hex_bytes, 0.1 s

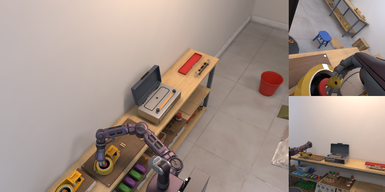R -317 1512 866, 0 100 1, -8 1 -100, 20, tips 13 22 104, 20 54 105, 5 55 105, -8 36 47, -18 35 43. Base. Camera 2390, -2 72 70, 100 3 0

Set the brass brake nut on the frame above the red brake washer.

802807810800800800F2B800800800800800800800800800800800800800800800800800800
